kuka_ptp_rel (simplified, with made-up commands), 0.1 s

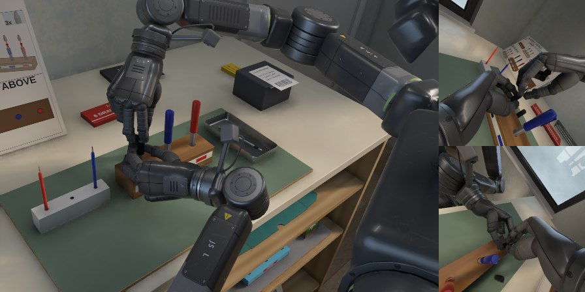R joints 105 28 -84 77 122 -79 -56, 526 -50 928, 1 -1 -100, -27 96 -1, 2, tips 15 39 124, 23 54 125, 6 57 125, -10 43 56, -22 41 51. L joints 49 6 -70 114 -40 -99 147, 522 -43 892, 85 -49 -21, -50 -87 0, 9, tips 16 -34 124, 24 -58 125, 6 -59 125, -10 -43 56, -22 -41 51. Torso joints 175. Base. Camera 136 432 1376, 35 -72 -60, -85 -51 12

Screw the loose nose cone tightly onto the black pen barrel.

R: PTP_REL {A1 1.56, A2 2.33, A3 -1.97, A4 5.21, A5 -5.23, A6 5.56, A7 12.89}
R: GRIP(0.0)
L: GRIP(0.0)
